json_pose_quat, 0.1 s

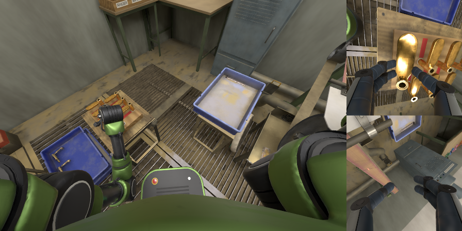R 440 -886 1082, 76 -17 -63, 61 53 59, 40, tips 0 -29 146, 12 28 147, -12 28 147. L 464 321 679, 18 17 -97, 65 72 25, 28, tips 0 23 145, 12 -23 146, -12 -22 146. Base. Head -4 58. Camera 101 -7 1283, 53 -4 -85, -7 -100 0
{"right": {"position": [0.440, -0.886, 1.082], "rotation": [0.405, 0.467, 0.774, 0.137], "gripper": 0.040, "thumb": [0.000, -0.029, 0.146], "index": [0.012, 0.028, 0.147], "middle": [-0.012, 0.028, 0.147]}, "left": {"position": [0.464, 0.321, 0.679], "rotation": [0.055, 0.359, 0.925, 0.116], "gripper": 0.028, "thumb": [0.000, 0.023, 0.145], "index": [0.012, -0.023, 0.146], "middle": [-0.012, -0.022, 0.146]}, "base": [0.000, 0.000, 0.000], "head": [-0.070, 1.012]}

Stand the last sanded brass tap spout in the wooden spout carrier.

{"right": {"thumb": [0.000, -0.030, 0.146], "index": [0.012, 0.027, 0.147]}, "left": {"position": [0.464, 0.320, 0.671], "rotation": [0.059, 0.359, 0.924, 0.116], "gripper": 0.014, "thumb": [0.000, 0.004, 0.139], "index": [0.012, -0.005, 0.140], "middle": [-0.012, -0.006, 0.141]}, "head": [-0.071, 1.012]}
